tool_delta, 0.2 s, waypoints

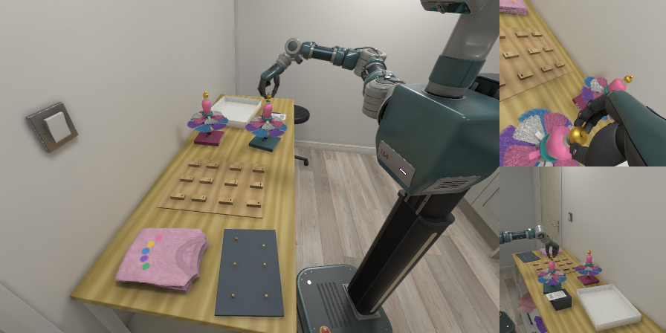R 98 369 1058, 0 100 -1, -96 -1 -28, 20, tips 15 30 124, 24 65 125, 6 64 125, -10 43 56, -22 42 51. Base. Camera 634, 1 60 80, 100 -2 0

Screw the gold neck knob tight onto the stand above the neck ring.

R500500502500500508485t502521493i498489497m500490496r500500500l500500500
